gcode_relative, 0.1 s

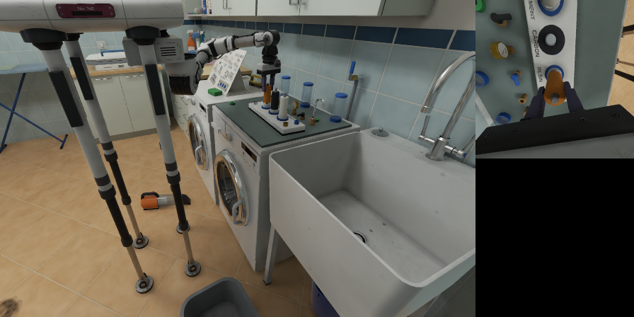R 648 -12 993, 0 0 -100, -99 -16 0, 35. Base. Camera 78 -1023 1307, 31 78 -53, 93 -38 -1

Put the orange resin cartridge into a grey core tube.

G91 G1 X0.3 Y0.0 Z-3.0 A0.0 B0.0 C0.0 S0.0
